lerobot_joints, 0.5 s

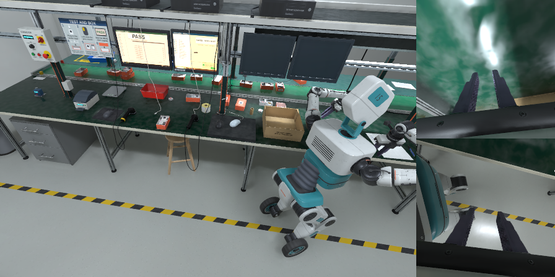R joints 128 42 -81 129 -53 84 -158, 270 -80 954, 11 22 -97, 94 -34 3, 48. L joints 117 57 -122 76 92 -107 -24, 432 521 817, -31 31 -90, -60 -80 -7, 30. Torso joints 176. Base. Camera -998 -707 1838, 23 73 -64, 96 -27 3
{"right_j1.pos": 128.2, "right_j2.pos": 41.9, "right_j3.pos": -81.0, "right_j4.pos": 129.0, "right_j5.pos": -52.6, "right_j6.pos": 84.5, "right_j7.pos": -157.9, "right_grip.pos": 37, "left_j1.pos": 116.7, "left_j2.pos": 57.2, "left_j3.pos": -122.4, "left_j4.pos": 75.9, "left_j5.pos": 92.1, "left_j6.pos": -106.9, "left_j7.pos": -23.5, "left_grip.pos": 23, "t1.pos": 176.2, "forward.pos": 0.0, "left.pos": 0.0, "turn_left.pos": 0.0}

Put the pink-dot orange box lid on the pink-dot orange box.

{"right_j1.pos": 128.3, "right_j2.pos": 41.9, "right_j3.pos": -81.1, "right_j4.pos": 129.0, "right_j5.pos": -52.6, "right_j6.pos": 84.5, "right_j7.pos": -157.9, "right_grip.pos": 37, "left_j1.pos": 113.3, "left_j2.pos": 61.5, "left_j3.pos": -123.3, "left_j4.pos": 58.3, "left_j5.pos": 83.0, "left_j6.pos": -104.2, "left_j7.pos": -47.7, "left_grip.pos": 23, "t1.pos": 176.2, "forward.pos": -0.1, "left.pos": 0.0, "turn_left.pos": 0.0}
